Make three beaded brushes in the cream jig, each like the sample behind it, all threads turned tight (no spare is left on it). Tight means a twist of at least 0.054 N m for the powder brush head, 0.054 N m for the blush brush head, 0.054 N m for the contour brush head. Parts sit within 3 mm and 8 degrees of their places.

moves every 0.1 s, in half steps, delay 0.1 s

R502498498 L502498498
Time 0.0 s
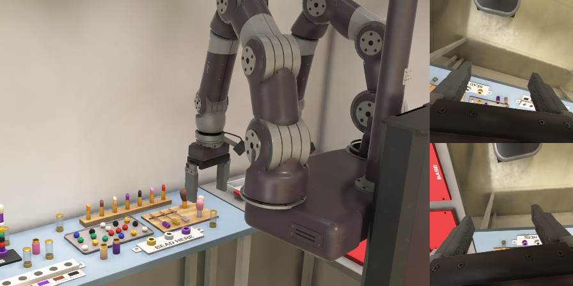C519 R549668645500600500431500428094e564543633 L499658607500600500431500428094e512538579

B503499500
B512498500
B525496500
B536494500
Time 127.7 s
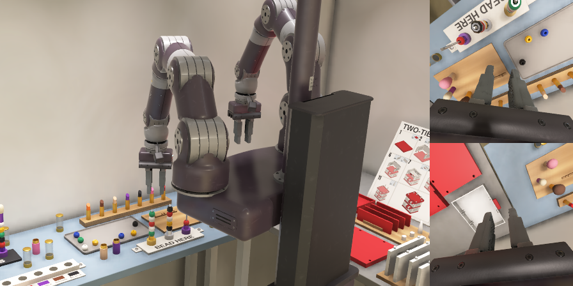C519 R526669738500600499407500462026e544559694 L460695690501600500400501505026e473582650

L458522507500540502500
L466526506500540500500
L472530506502538500500
L476538504502538500500
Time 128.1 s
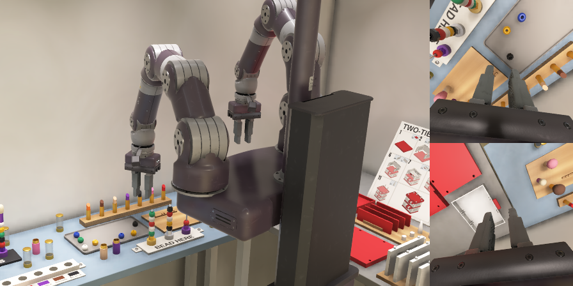C519 R526669738500600499407500462026e544559694 L451699692500600499406501534026e468588651

L482544502502538502500
L488548500502538502500
L492550500500536500500
L496544498500530500500
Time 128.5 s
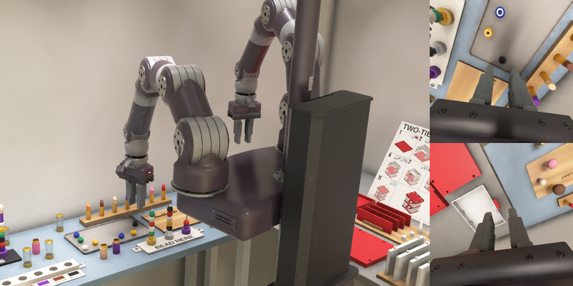C519 R526669738500600499407500462026e544559694 L447709693500600500419500559026e465596653

L498534498502522502500
L500518498502512502500
hold
hold
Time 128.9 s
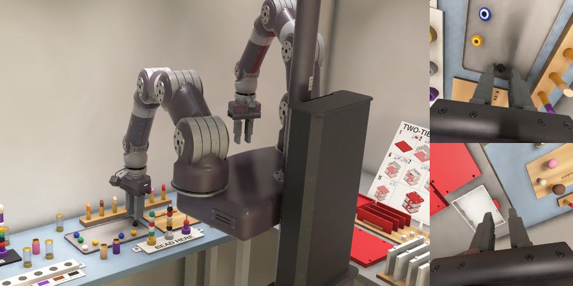C519 R526669738500600499407500462026e544559694 L446717693500600500430500572026e464603655

hold
L502506496
L502516496500500498500
L502522496
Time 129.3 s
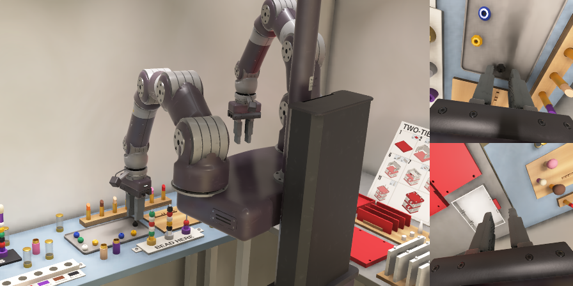C519 R526669738500600499407500462026e544559694 L447718693500600500430500572026e464603655

L500524498
L500522498
L502518498
L502510498
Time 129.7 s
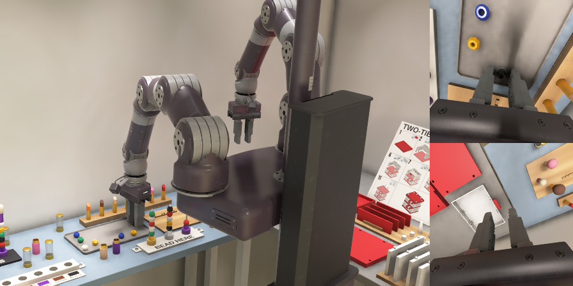C519 R526669738500600499407500462026e544559694 L447723693501600500430501572026e464608655

hold
hold
L500498496500500500486
hold
hold
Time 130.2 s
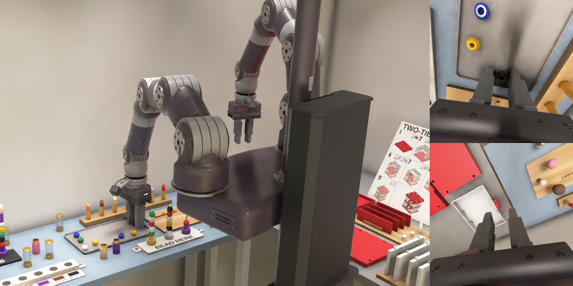C519 R526669738500600499407500462026e544559694 L447724693500600500431501572022e464610655

L500498498502500500494
L500496498502498500500
L500482498500496500500
L500462498500494500500
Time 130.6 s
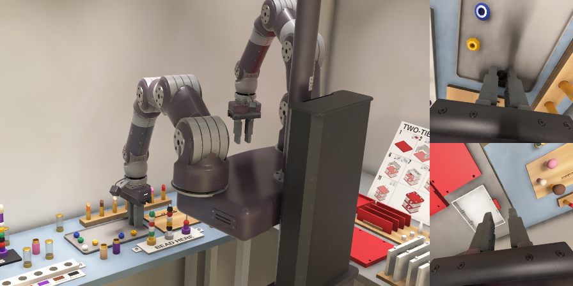C519 R526669738500600499407500462026e544559694 L447723693501600500430500571016e464608655

L500430498500492500500
L500406496500488500500
L508392494498482500500
L524392490498480500500
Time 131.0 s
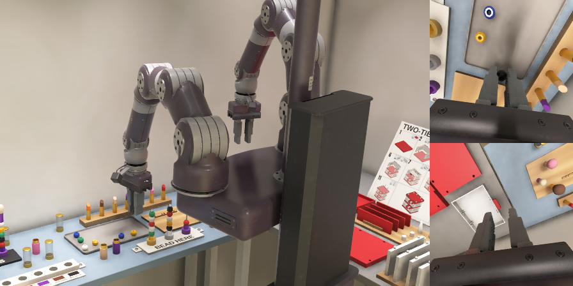C519 R526669738500600499407500462026e544559694 L447711693500600501426499567016e464597653

L552410485498478498500
L578432479498478498500
L596462475498480498500
L608484473498484498500
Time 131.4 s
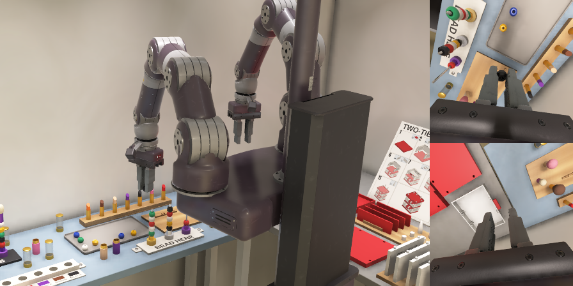C519 R526669738500600499407500462026e544559694 L456692691500600501416499555016e472580648

L608496473500486498500
L602500475500488498500
L578500479498492498500
L552500485
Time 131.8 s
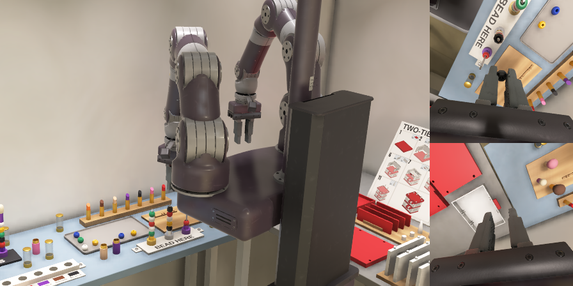C519 R526669738500600499407500462026e544559695 L479690686500600501411500545016e485574647

L526500490500498498500
hold
hold
hold
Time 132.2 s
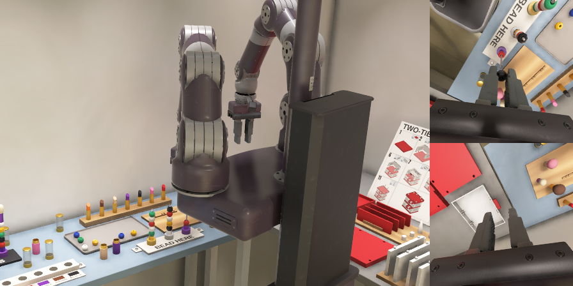C519 R526669738500600499407500462026e544559694 L486690684501600500410500543016e489573646

L502510498
L502522498
L502528498
L500528498
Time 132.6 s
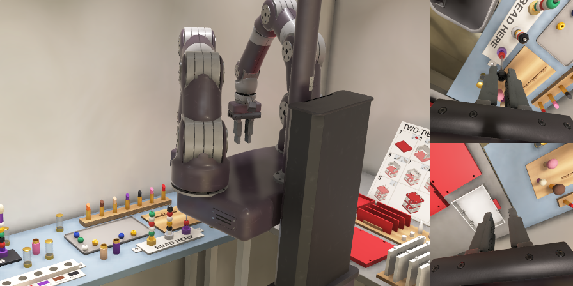C519 R526669738500600499407500462026e544559694 L486692684501600500410501543016e489575647

L500532498
L500542498
L500556498
L500564498
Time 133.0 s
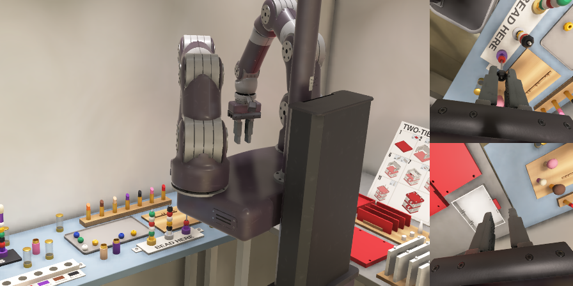C519 R526669738500600499407500462026e544559694 L486700684501600500410501543016e489581651

L500554498
L500534498
L500516498
hold
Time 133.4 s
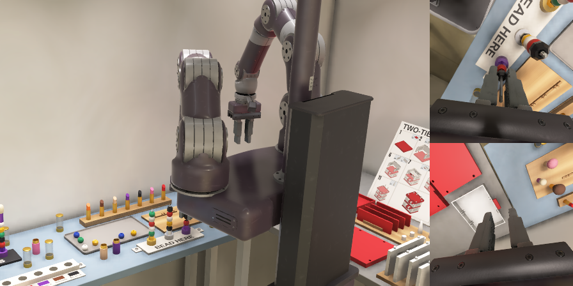C519 R526669738500600499407500462026e544559694 L486712684501600500410501543016e488590654

hold
hold
L500498498500500500510
hold
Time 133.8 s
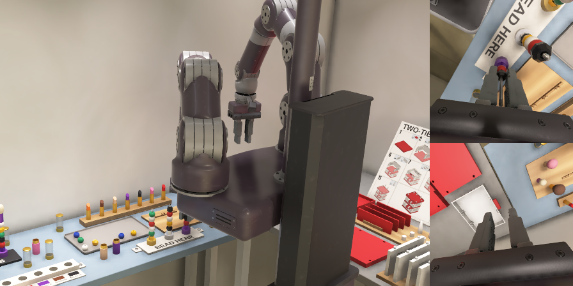C519 R526669738500600499407500462026e544559694 L486712684501600500410501543016e488591655

hold
L500498496
L500490496
L500474496500504502500
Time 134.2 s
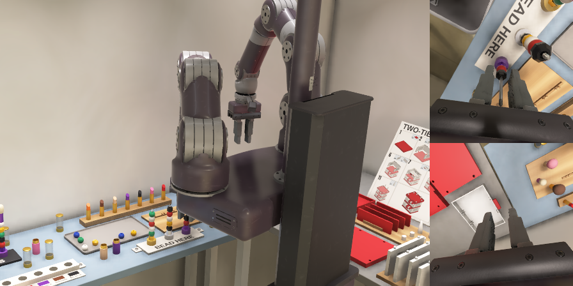C519 R526669738500600499407500462026e544559694 L486712684501600500410501543026e488591655

L500448498500508502500
L498418498500510500500
L482406492500512500500
L456414483500514500500
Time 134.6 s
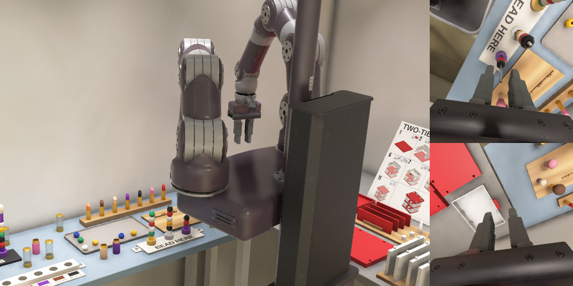C519 R526669738500600499407500462026e544559694 L485699684500600501413500549026e489582651

L426442475498510500496
L404476471
L394500469
L392508467
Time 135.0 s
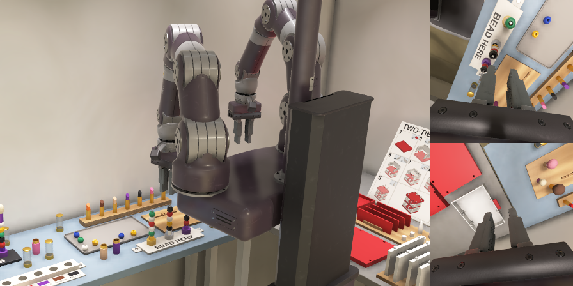C519 R526669738500600499407500462026e544559695 L469690679500600500416500554022e480572644

L390510465500502502500
L392510465
L392510465500502502500
L390510465500502502500
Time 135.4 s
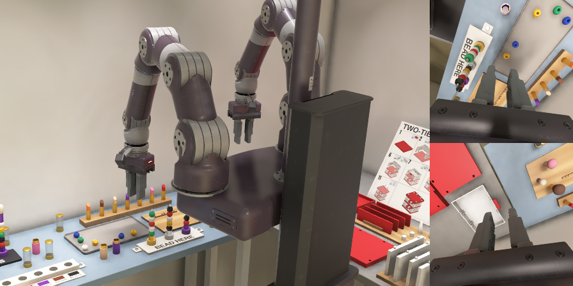C519 R526669738500600499407500462026e544559694 L446692673500600500416500554022e466575640

L390510467500504502500
L390510467500506502500
L396524467500510502500
L408546471500518502500
